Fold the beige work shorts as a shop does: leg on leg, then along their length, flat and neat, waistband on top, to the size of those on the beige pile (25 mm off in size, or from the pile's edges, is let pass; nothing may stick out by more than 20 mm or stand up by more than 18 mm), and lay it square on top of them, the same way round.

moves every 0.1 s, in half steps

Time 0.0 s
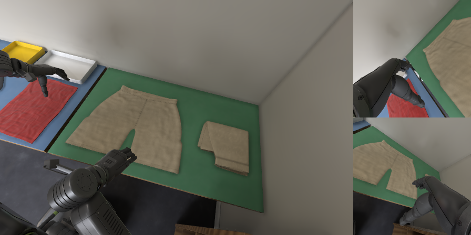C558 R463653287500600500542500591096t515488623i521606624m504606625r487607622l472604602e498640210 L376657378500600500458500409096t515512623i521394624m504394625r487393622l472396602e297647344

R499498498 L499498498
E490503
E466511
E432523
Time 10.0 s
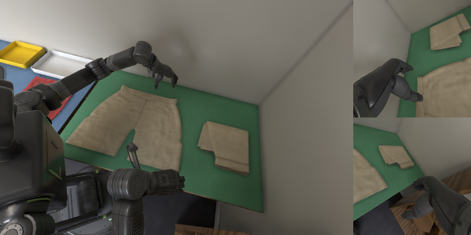C558 R506660278498600500597502525083t515498625i521596626m504596625r488596622l472598606e486640197 L501663398498600500404498473081t515501625i521407627m504403625r488404622l472401605e415655410

R522564545500512500500t500500499i500496500m500495500r500495500 L520558526500510500500t500501499i500501498m500505500r500505500l501507503
R524566546500514500500t500503500m500495500r500495500l500496502 L520562526499512502500t500498499i500500499m500505500r500505500l501506503
R524564546499514502500t500506500i500496500m500495500r500495500l500495502 L520562526499512502500t500495500i500502500m500505500r500505500l500502501
R522564545499514502500t500505500i500496500m500495500r500495500l500495502 L520562526500512500500t500496500i500503500m500505500r500505500l500505501
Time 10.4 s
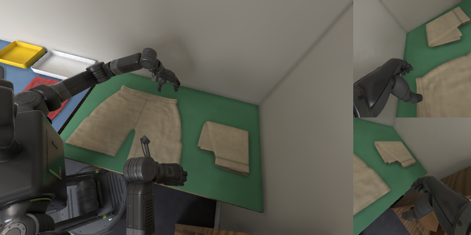C558 R512674288497600499599503516074t515502625i521591626m504590625r488589622l472592608e491646206 L506676403497600499402497481075t515498625i521408626m504409625r488411621l472408608e414661409

R522566545500514500500t500505500i500494500m500495500r500495500l500495501 L522562527500510500500t500493500i500506500m500505500r500505500l500505501
R522566545500514500500t500508500i500496500m500495500r500495500l500495501 L520562526500510500500t500491500i500508500m500505500r500505500l500505501
R524564546502512501500t500505500i500496500m500495500r500495500l500496500 L520560526500512500500t500495500i500504500m500505500r500505500l500506500
R523562543502512501500t500508500i500496500m500495500r500495500l500496500 L518558525500512500500t500496500i500503500m500505500r500505500
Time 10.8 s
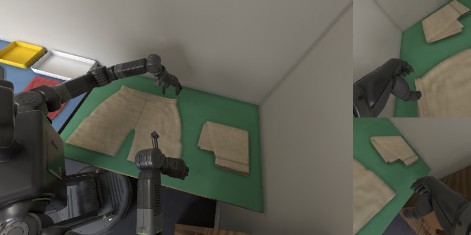C558 R517688297496600500600504507060t515509625i521585626m504583625r488583622l473585610e494652216 L510689409496600499401496489060t515491625i521415626m504415625r488417621l473416609e414666408

R520560540500512500500t500504500i500494500m500495500r500495500l500496500 L518554525500510500500t500497500i500504500m500505500r500505500l500504500
R518556539500512500500m500495500r500495500l500496500 L518552523500508500500t500496500m500505500r500505500l500503500
R519552537500510500500t500503500i500495500m500495500r500495500l500496500 L518550521500508500500t500496500i500504500m500505500r500505500l500505500
R517548532500510500500t500503500i500495500m500495500r500496500l500496500 L515544519502508501500t500496500i500505500m500505500
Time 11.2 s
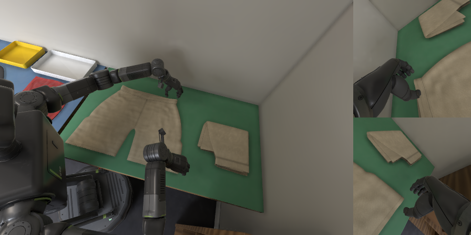C558 R520699304495600500600505499051t515513625i521580626m504578625r488578622l473580609e496657225 L514699413496600499400496495052t515487625i521419626m504421626r488422622l473420609e417669405

R515544528500510500500t500504500i500495500m500495500r500496500l500496500 L514540516502508501500t500496500i500505500m500505500r500504500l500504500
R513538527500508500500t500504500i500495500l500497500 L512536515500508500500t500496500i500506500m500504500
R512532524500506500500t500505500i500496500m500497500r500497500l500497500 L510530512500506500500t500496500i500505500m500504500r500503500l500503500
R510528519502506501500t500505500 L508526511500504500500t500495500
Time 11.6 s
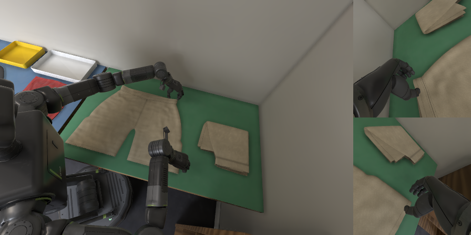C558 R523707310495600500600505494041t515518625i521573626m504573625r488574622l473576609e496661232 L517707417495600500400495500041t515483625i521426626m504426626r488426622l473424609e420670402

R507522513t500507499i500495499m500498500 L505520507500504500500t500495499i500504499l500501500
R503512508501502498500t501515497i500491498m500496499 L503510504t501485497i500508498m500505499
Rt500501500i500501500m500501500 Lt500498500i500501500m500501500
Rm500501500 Lt499502501i500497501m500499500
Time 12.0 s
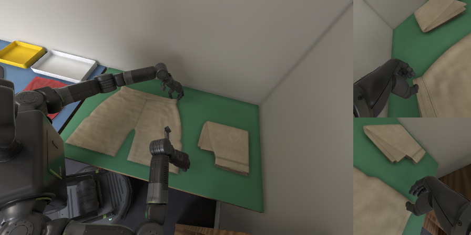C558 R525710312495600500600505492028t515527624i521569625m504571625r488573622l472575609e496663235 L518710418495600500400495502028t516473624i521431625m504430625r488427622l473425609e422670401

Rt499493501i500505501
R499498497 Li500498500
hold
Lt500501500
R499496497
L497494496
hold
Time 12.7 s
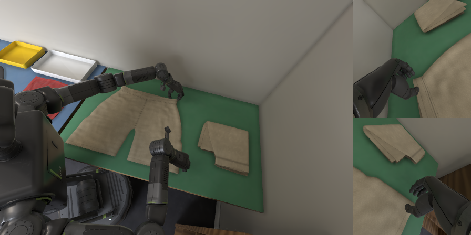C558 R525710312495600500600505492035t515522624i521572625m504571625r488573622l472575609e496663234 L518710418495600500400495502035t515478625i521428625m504428625r488427622l473425609e422670401

hold
L498498499
hold
R499500497 L499500497
R497506496 L499506497
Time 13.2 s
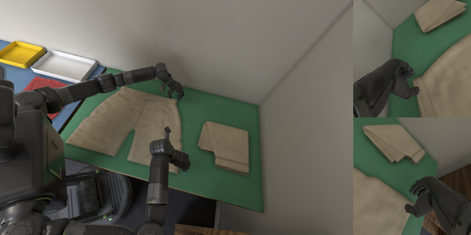C558 R525710312495600500600505492035t515522624i521572625m504571625r488573622l472575609e496663234 L518711418495600500400495502035t515478625i521428625m504428625r488427622l473425609e422670401

R498514495 L499514497
R499520493500502500500 L500518496
R501522494 L500520496503500499500e502502496
R499524493 L501522494
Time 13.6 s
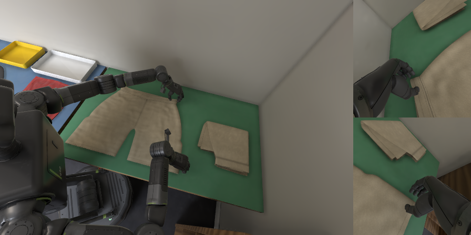C558 R525715311495600500599505491035t515522624i521572625m504571625r488573622l472575609e495664234 L518715418495600501400495502035t515478625i521428625m504428625r488427622l473425609e422671400

R499522493502500501500 L500520496
R499518493 L500518496
R500510496 L501510498
hold
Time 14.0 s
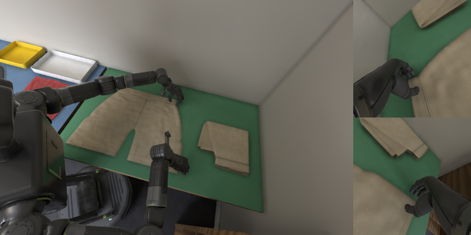C558 R525719310494600501599506491035t515522624i521572625m504571625r488573622l472575609e495666233 L519719417495600501400495502035t515478625i521428625m504428625r488427622l473425609e422672400

R498498499
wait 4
L496498498
R498502499 L496500498
R498504499 L498504499
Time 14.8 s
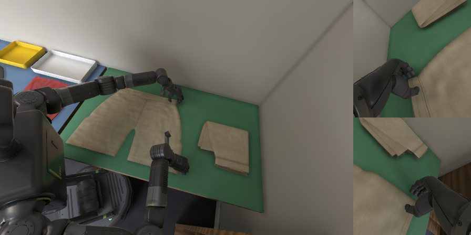C558 R525719310495600501599506491035t515522624i521572625m504571625r488573622l472575609e495666233 L518719417495600501400495502035t515478625i521428625m504428625r488427622l473425609e422673400

R498506499 L499504497
R499504497 L499504497
R499504497 L499502497
R498502499 L496502498
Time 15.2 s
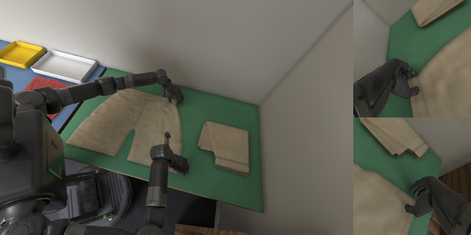C558 R525720310494600501599506491035t515522624i521572625m504571625r488573622l472575609e494667233 L519720417495600501400495502035t515478625i521428625m504428625r488427622l473425609e422673399

R498504499 L496502498
R498504499 L498504499
R498504499 L498504499
R498504499 L498506499
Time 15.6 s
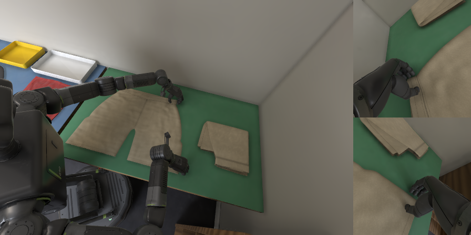C558 R525721310495600501599505491035t515522624i521572625m504571625r488573622l472575609e494667233 L519721417495600501400495502035t515478625i521429625m504428625r488427622l473425609e422674399

hold
hold
Li501499500
R496504498
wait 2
L496504498500500500500t500499499i500498501
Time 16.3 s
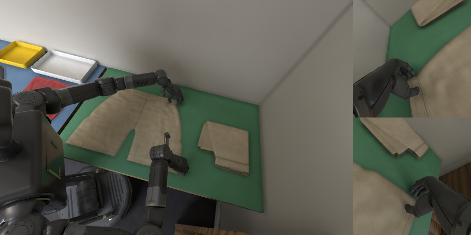C558 R525721310495600501599505491035t515522624i521572625m504571625r488573622l472575609e494667233 L519721417495600501400495502035t515479625i521429625m504428625r488427622l473425609e422674399

R496504498497500496500i501501500 L496504498500500496500
R496504498497500492500t500502500i500499500m500499500r500498500l500498500 L496504498500500491500t500497500i500501501m500502500r500502500l500502500
R496504500t501507499i500497500r500494500l500494500 L494504499t501489498i500504499m500503499r500506500l500506500
R496502498t501516497i500492499m500496499l500494500 L494506499t502476494i499511497m500506498
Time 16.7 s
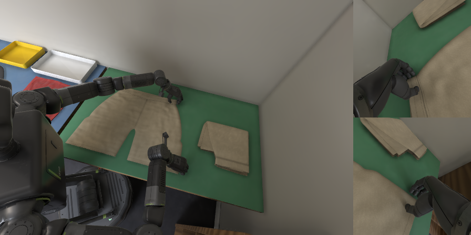C558 R524721311499600500600501491031t515524624i521570625m504571625r488569622l472571610e494667233 L518721417499600501400499502029t515475624i521431625m504430625r488431622l472429609e420675400

R496504498t503528491i499486496m500493498 L496506500t504463486i499519494m500510497r500505500l500505500
R496502498t500498501i500500501m500499500 L496504498t504464484i499519494m500511497r500503500
R495500497t499496502i500501501m500501501r500498500l500497500 Lt503476488i500514495m500509498r500504500l500504500
R494500499t500507498i500494499m500497500r500496500l500496500 L494500499t503482491i500515495m500507498r500504500l500504500
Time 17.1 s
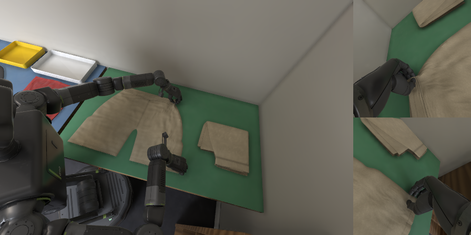C558 R524721311499600500600501491017t516534623i521564625m504568625r488566622l472568610e494667233 L518721417499600501400499502000t517453618i521438624m504438623r488436622l472434609e419676401

R495502497t503529487i500483494m500490497r500496500l500496500 L494502499t502485493i500515495r500505500l500505500
R494502499t504533482i499480492m500488496r500496500l500497500 L494504499t501487494i499515495m500507498r500504500l500504500
R494502499t504524486m500491497r500496500l500496500 L492504498t501488495i499514496m500507499r500504500l500504500
Rt504520489i499483493m500493498 Lt502484492i499517494m500508498
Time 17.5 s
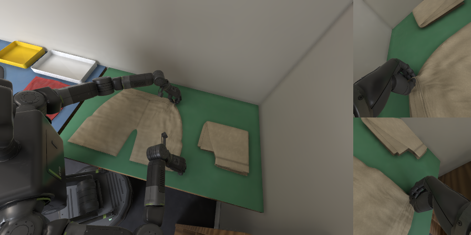C558 R523721311499600500600501491000t515549617i520559623m504560623r488560622l472563610e494668233 L517721417500600501400500502000t517454619i521439624m504439624r488441622l472439609e418676401

R495502497t505521489i500481493m501493498r500497500l500497500 L491506500t502481490i499519493m500509497r500503500l500502500
R494504499t505521488i500480492m501492498r500497500l500497500 Lt503478488i499520492m501510496l500502500
R494504499t504522487i498479491m501491497r500497500l500497500 L491506500t503475486i499522491m501510496
R493504501i496479491r500497500l500497500 Lt504475485i500523491m501510496r500501500
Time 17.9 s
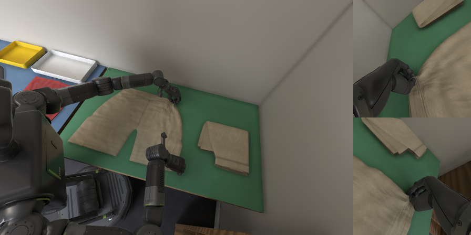C558 R523721311499600501600501491000t516551618i521559624m504557623r488557622l472559610e494668233 L517721417500600500400500502000t516453619i519438625m504440624r488443622l472442609e417677402

Rt503523486i496478491m500492497r500497500l500497500 L492506503t504474484i500524490m500511495r500502500l500502500
R495504497 L491508500m500512495
R494504499i500477490m501491496r500498500l501498500 L492506498i492520491r500502500l500502500
Rt504521487i497479491m501489496r500498500l501498500 Lt503475485i490518492m501512495r500502500
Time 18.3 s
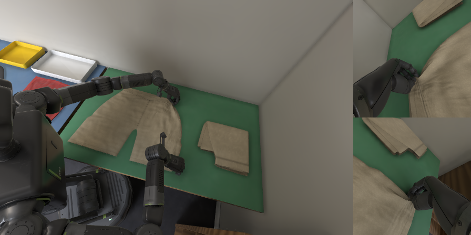C558 R522721311499600500600501491000t516554617i523553624m504558624r488554622l472556610e494668233 L516721417500600501400500502000t518451619i529444624m504442624r488445622l472444609e416677402

R496502500 L494504499l500502500
Ri498481491 Lt504475485i493520491r500502500
Rt506522486i499479490m501489495r500498500l500498500 L495508502i499525489
R499506497 L497508501m501512495
Lt507475484
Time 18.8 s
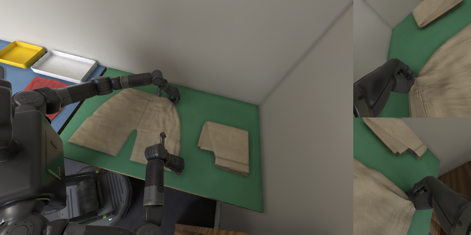C558 R522721311499600500600501491000t514554618i522554624m503557625r488552622l473553610e494668234 L515721417500600501400500502000t514450619i519439626m503442625r488448622l472445609e416677402

Rt506523485m502488495 Li500527488
Ri498479490 Ll501501500
hold
Rr500499500l500499500 Lt504474484m501512494r500501500
hold
R496500498 L496504498
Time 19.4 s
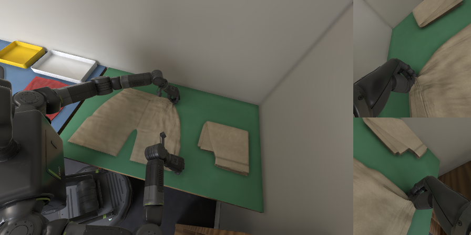C558 R522721311499600500600501491000t515554618i521554625m503557625r488551622l473552610e494668234 L515721418500600501400500502000t516449619i523440626m503442625r488448622l473446609e416677402

R496496498 L496500498m501513494
R498488499i498478489 L496496498l500501500
R498480499 L495490497
R496474498 L495484497t504474483i496527488r500501500
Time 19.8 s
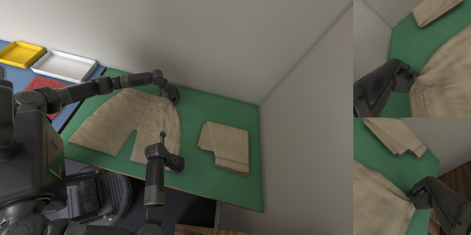C558 R521719311499600500600501491000t515554618i522554625m503557625r488550622l473552610e495667234 L515720418499600500400499502000t516449619i523440626m502444625r488449622l473447609e416677403

R494472499501498498500 L496480498500502500500
R494468499 L496478498
R491466500 L496478498m502512494
R490462502 L496476498i497528487l500501500
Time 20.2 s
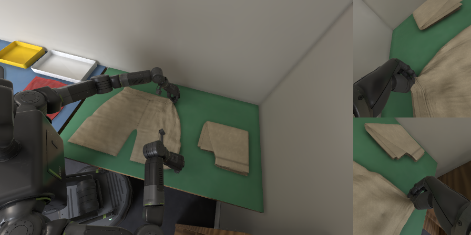C558 R520714311500600500600500491000t515554618i522554625m503557625r488550622l473552610e495664233 L515717417499600500400499503000t516449619i522440626m502444625r488449622l473447609e415676404

R486462502 L496476500
R481460502 L496476500
R478458504 L494476499t505473482
R472454506e506472514 L494476499500502500500m503512494
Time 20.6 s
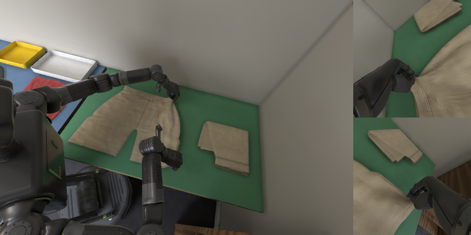C558 R516705312500600500600500492000t515554618i522554625m503557625r488550622l473552610e496661234 L514712417499600500400499503000t516449619i522440626m502444625r488449622l473448609e415674405

R467454508e507460517 L494478499
R464456508e506450519 L494478499500502500500
R461456509e503446520 L494478499m501513494
R460456508e502446522 L491480500500502500500
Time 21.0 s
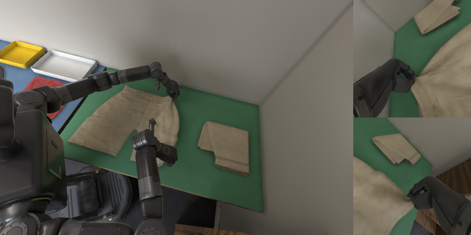C558 R510697314500600500600500491000t515554618i522554625m503557625r488550622l473552610e497651237 L513708418499600500400499504000t516449619i522440626m504444625r488449622l473448609e414673406

R460458508e500448522 L492482498
R461462509e499448520 L492484498r500501500
R461462509e496444521 L495482497500502500500
R464468508e495448518 L494488499
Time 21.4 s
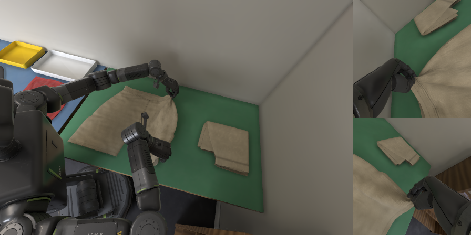C558 R502689316500600500600500491000t515554618i522554625m503557625r488550622l473552610e497640241 L512705418499600500400499505000t516449619i522441626m504444625r488450622l473448609e413672407

R468470506e494452517 L496488500
R473476504e493462519 L496490500
R478480504e494470517 L496490498500502500500
R486486502e496482507
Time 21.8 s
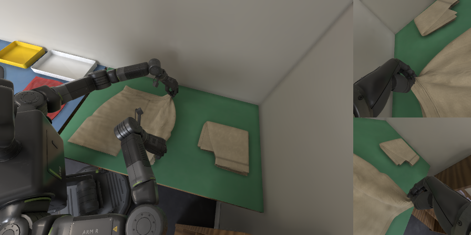C558 R496684318500600500600500491000t515554618i522554625m503557625r488550622l473552610e496632244 L511704418499600500400499506000t516449619i522441626m504444625r488450622l473448609e413671407

hold
hold
L497498496
hold
